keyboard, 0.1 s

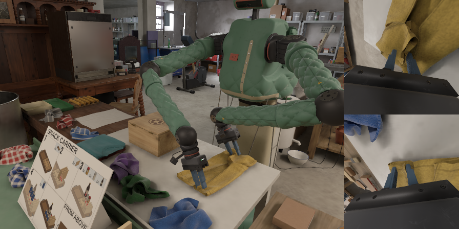R 131 592 779, 31 88 -36, -56 47 68, 25. L 329 577 1016, 41 87 -28, -72 50 49, 28. Camera 616, 1 35 94, 100 -2 0

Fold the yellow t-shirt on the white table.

R> a6 r15 w5 i1 e1 z7 L> a5 r17 w3 i1 e1 j1 z4
